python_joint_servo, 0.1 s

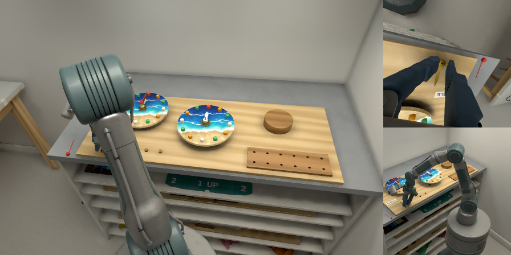R joints -38 14 120 24 38 19, 369 346 41, -1 30 -95, -2 95 30, 18. Torso joints 49. Base. Camera -201 -171 789, 68 19 -71, 21 -98 -5
arm.servo_j([-0.670, 0.244, 2.092, 0.413, 0.661, 0.334])
arm.gripper.move(0.018)
torso.move(0.049)
base.move(0.000, 0.000, 0.000)

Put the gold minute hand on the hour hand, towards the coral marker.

arm.servo_j([-0.671, 0.268, 2.106, 0.435, 0.625, 0.308])
